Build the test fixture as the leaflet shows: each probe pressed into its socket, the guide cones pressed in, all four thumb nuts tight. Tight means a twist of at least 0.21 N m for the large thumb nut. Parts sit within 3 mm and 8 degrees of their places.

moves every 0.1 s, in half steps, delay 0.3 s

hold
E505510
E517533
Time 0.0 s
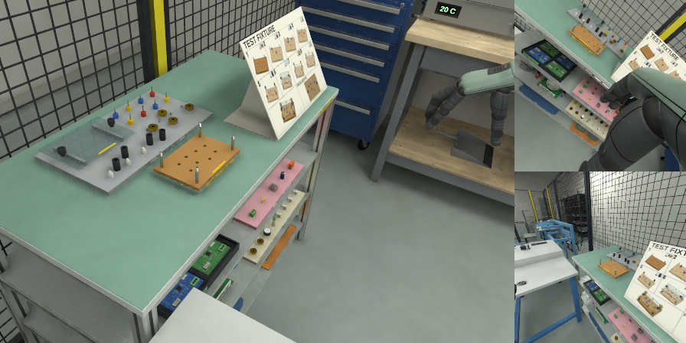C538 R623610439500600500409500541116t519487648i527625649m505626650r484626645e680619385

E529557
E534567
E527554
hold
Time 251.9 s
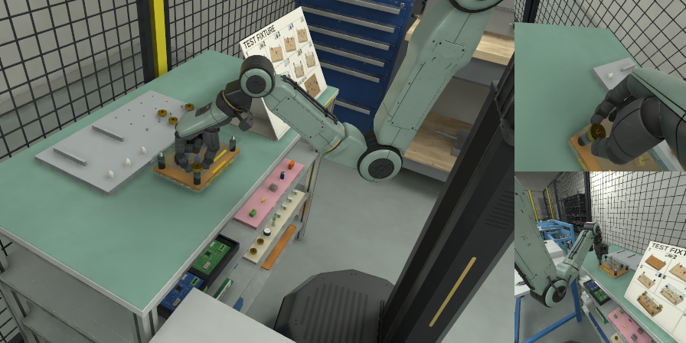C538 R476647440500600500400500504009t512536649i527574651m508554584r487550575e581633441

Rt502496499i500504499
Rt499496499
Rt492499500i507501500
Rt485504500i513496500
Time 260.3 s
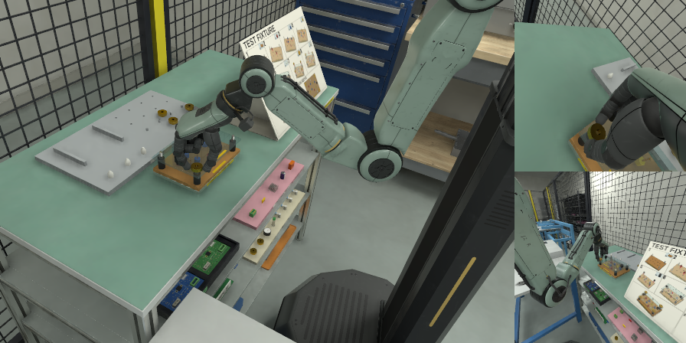C538 R476647440500600500400500504016t520532648i521580650m508554584r487550575e581633441

Rt501509499i500491499
Rt507510499i494491498
Rt508509499i494492498
Rt509505500i496495499
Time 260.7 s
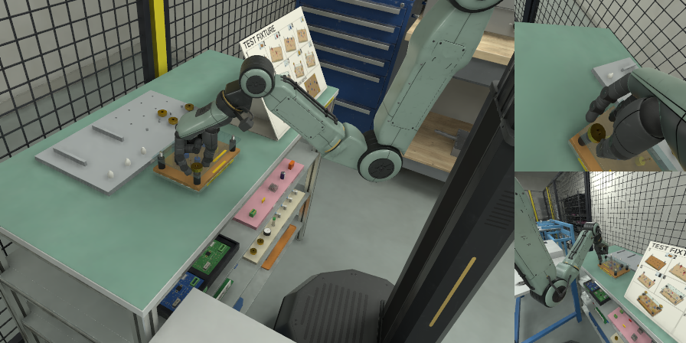C538 R476647440500600500400500504005t501539649i539572650m508554584r487550575e581633441

Rt509505500i496496499
Rt510505499i495496498
Rt511505499i494497498
Rt512505498i493496497
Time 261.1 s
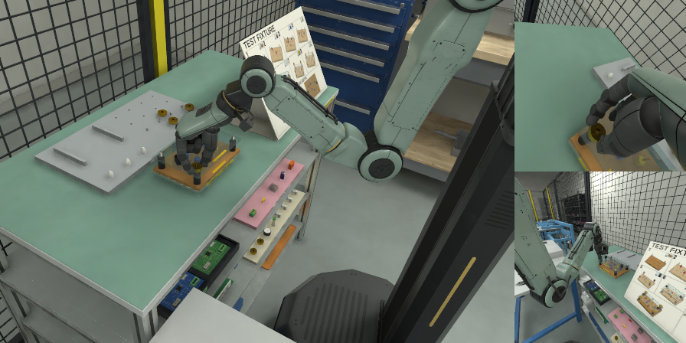C538 R477647440500600500400500504000t504542649i535568650m508554584r487550575e582633441

Rt513506498i493495498
Rt512508498i493494498
Rt511509498
Rt508510497
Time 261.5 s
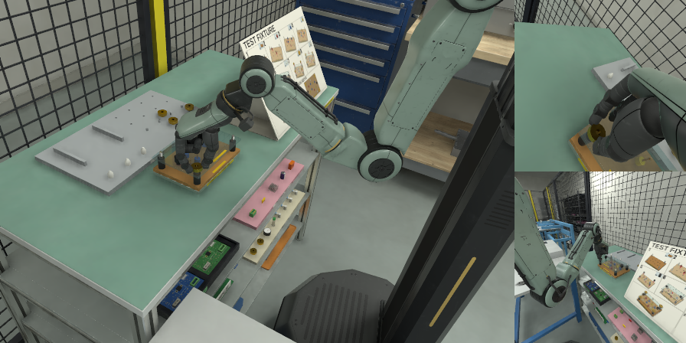C538 R476647440500600500400500504007t510538649i529573651m508554584r487550575e582633441

Rt504499499i499502500
Rt502496499i499505499
Rt499496500i500504500
Rt492499500i507502500
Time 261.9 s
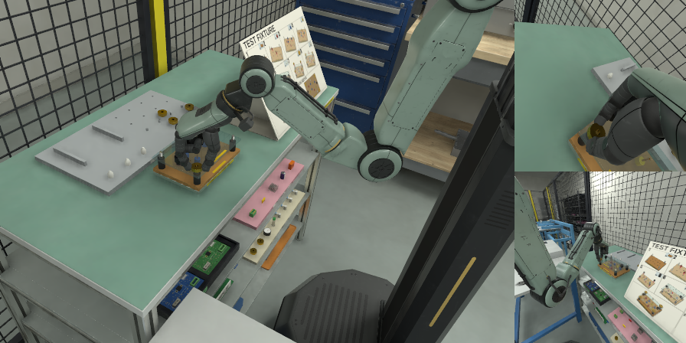C538 R476647440500600500400500504010t519535649i521576651m508554584r487550575e582633441

Rt485504500i513497500
Rt483508500i516492500
Rt489509500i511491500
Rt497509500i503491499
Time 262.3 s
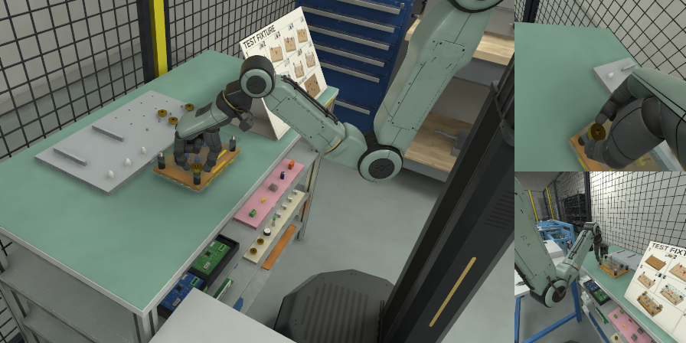C538 R476647440500600500400500504016t518532649i522580651m508554584r487550575e582633441

Rt505510499i496491498
Rt508510499i494491498
Rt509506500i496495499
Ri496495498
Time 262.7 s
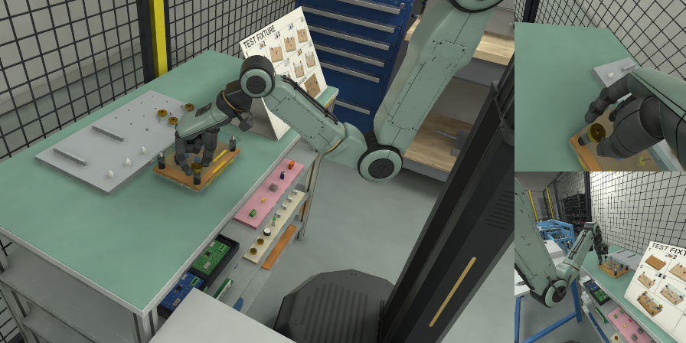C538 R476647440500600500400500504002t502541649i538570650m508554584r487550575e581633441

Rt509505499i495496498
Rt511504499i494496498
Rt512505498i493496497
Rt513506498i493495497
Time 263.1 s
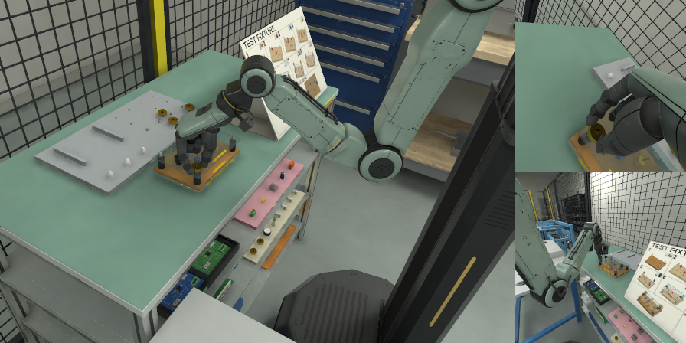C538 R476647440500600500400500504000t504542649i535569651m508554584r487550575e582633441

Rt513507497i493494497
Rt512509498i494493498
Rt510510497
Rt504500500i498500500
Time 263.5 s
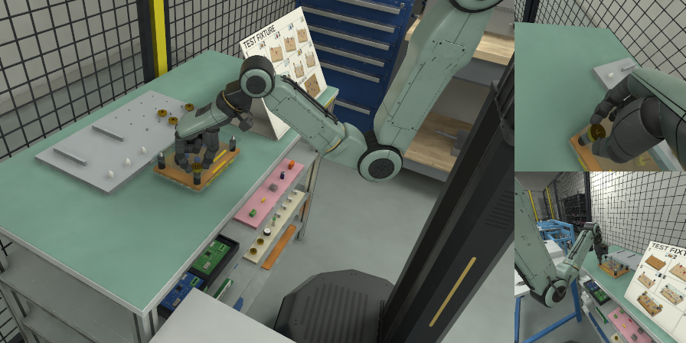C538 R476647440500600500400500504008t510537649i527574650m508554584r487550575e582633441

Rt502497500i500503500
Rt500496500i500504500
Rt495498499i504502499
Rt487502500i511499500
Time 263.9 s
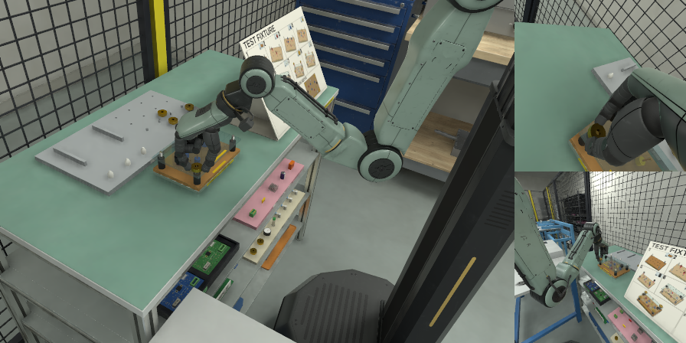C538 R476647440500600500400500504011t521535649i520577651m508554584r487550575e582633441

Rt482507500i515494500
Rt485509500i514491500
Rt494509499i506491499
Rt503509499i499491498
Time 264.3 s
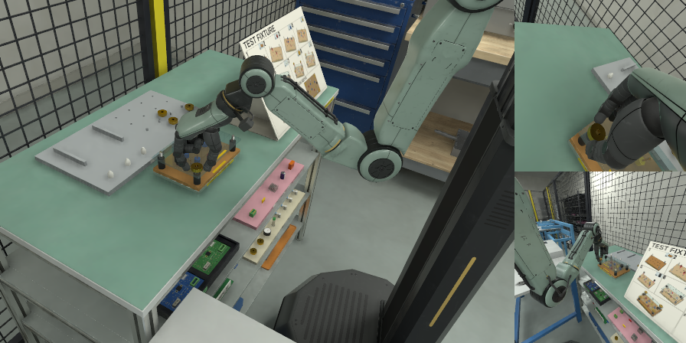C538 R476647440500600500400500504016t515532649i526580650m508554584r487550575e582633441

Rt507510499i494491498
R500500500t509507500
Rt509506500i496495499
Rt509506499i495496498
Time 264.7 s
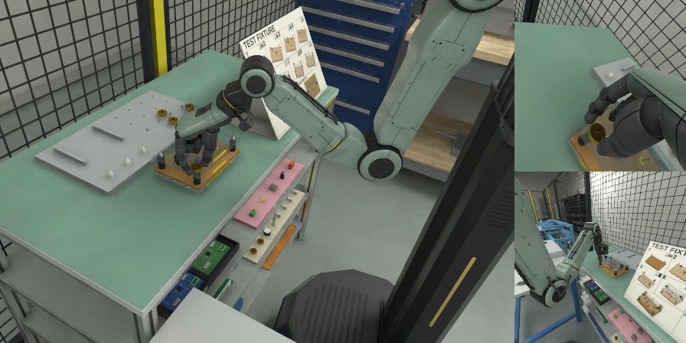C538 R476647440500600500400500504001t502541649i538569650m508554584r487550575e582633441

Rt510505499i494496498
Rt511505499i493496498
Rt512506498i493495498
Rt512507498i493494498
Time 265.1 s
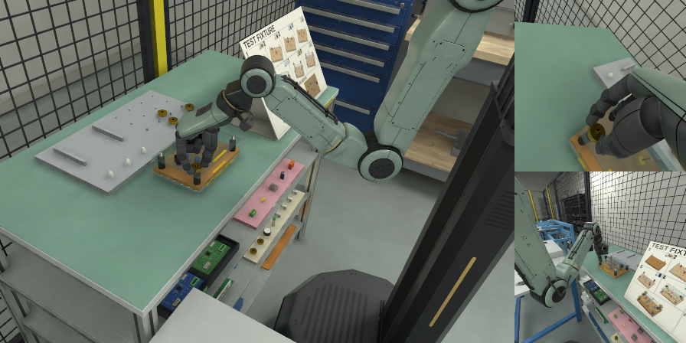C538 R477647440500600500400500504002t505541649i534569650m508554584r487550575e582633441

Rt512509497i494493497
Rt510510497
Rt505501499i498501499
Rt503498500i499503500
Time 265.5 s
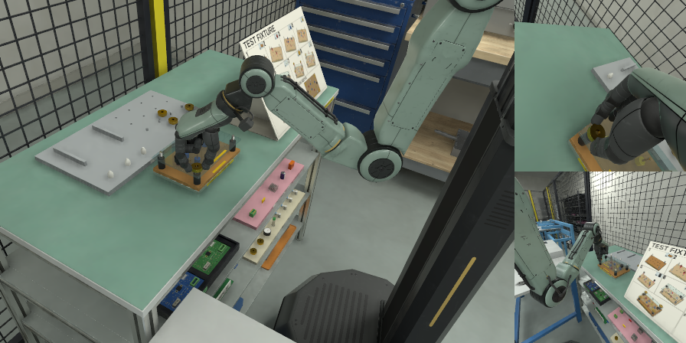C538 R476647440500600500400500504009t513536649i526574651m508554584r487550575e582633441

Rt502496500i499505500
Rt498497500i501503500
Rt490499500i508500500
Rt484505500i514495500
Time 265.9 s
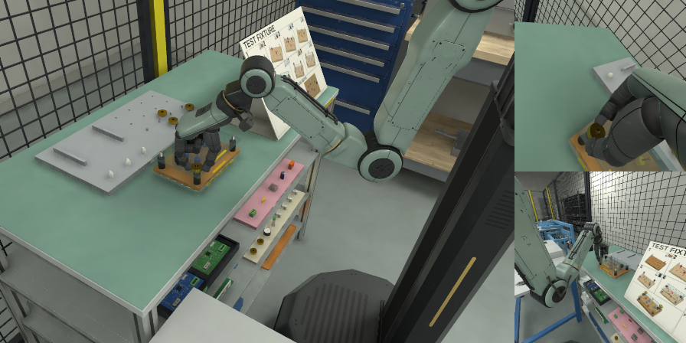C538 R476647440500600500400500504012t520534649i521577650m508554584r487550575e582633441

Rt484509500i516492500
Rt490510500i509492500
Rt499509499i501492499
Rt506510499i495491498
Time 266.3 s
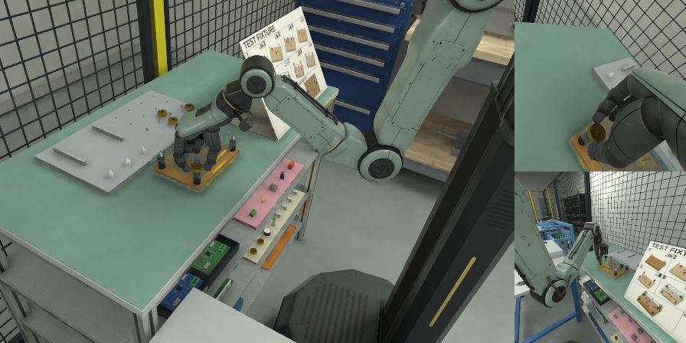C538 R476647440500600500400500504014t511533649i529578650m508554584r487550575e582633441

Rt508509499i494491498
Rt508505500i496495499
Rt509504499
Rt510504499i496496498
